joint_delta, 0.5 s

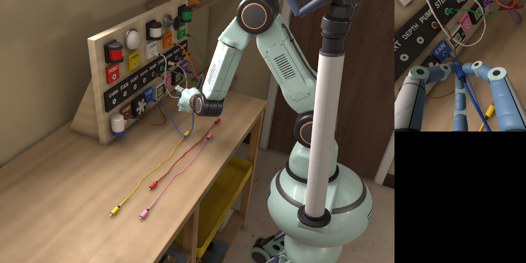R joints -5 23 135 51 -60 135, 497 -121 158, 71 -61 -35, -58 -21 -79, 9, tips 0 -14 144, 10 6 144, -10 6 144. Torso joints 283. Base. Camera -104 1043 877, 34 -76 -56, -90 -44 4

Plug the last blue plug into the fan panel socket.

R504549500170392467503t500519489i473486479m527488480 B500500500
